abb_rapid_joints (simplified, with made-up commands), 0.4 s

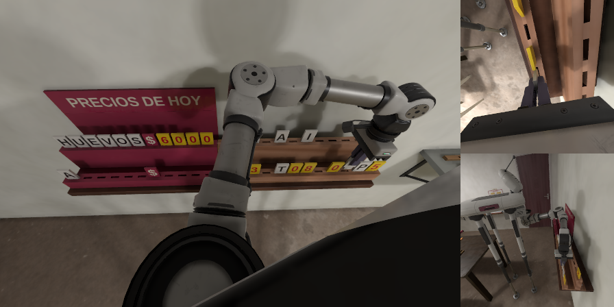R joints 29 106 96 91 74 84 -7, 386 -529 966, -1 0 -100, 93 -37 -1, 5. Torso joints 643. Base. Head -23 52. Camera 239 -29 1427, 56 -24 -79, -39 -92 0
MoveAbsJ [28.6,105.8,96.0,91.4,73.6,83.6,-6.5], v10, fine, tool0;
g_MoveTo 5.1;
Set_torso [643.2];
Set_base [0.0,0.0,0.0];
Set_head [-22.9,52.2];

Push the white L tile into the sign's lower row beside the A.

MoveAbsJ [24.5,110.3,90.9,93.3,69.2,87.8,-5.6], v200, fine, tool0;
g_MoveTo 0.1;
Set_base [-0.1,-0.1,0.0];
Set_head [-22.8,52.2];
